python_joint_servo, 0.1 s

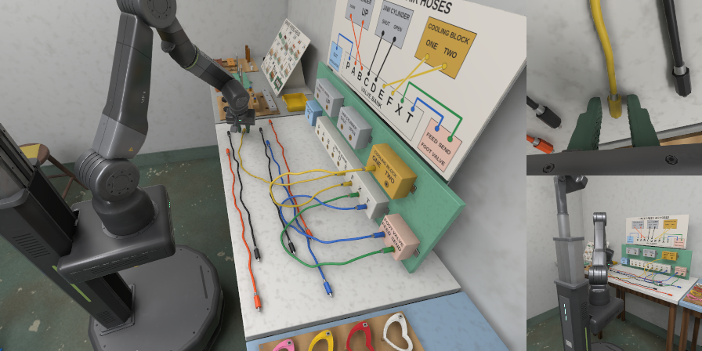R joints -34 41 91 27 28 -52, 516 300 816, 19 39 -90, -90 43 0, 25. Torso joints 380. Base. Camera 278 -635 1439, 24 70 -68, 94 -33 0
arm.servo_j([-0.599, 0.718, 1.580, 0.476, 0.494, -0.911])
arm.gripper.move(0.025)
torso.move(0.380)
base.move(0.000, 0.000, 0.000)

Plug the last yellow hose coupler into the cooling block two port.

arm.servo_j([-0.599, 0.718, 1.580, 0.474, 0.495, -0.909])
arm.gripper.move(0.000)
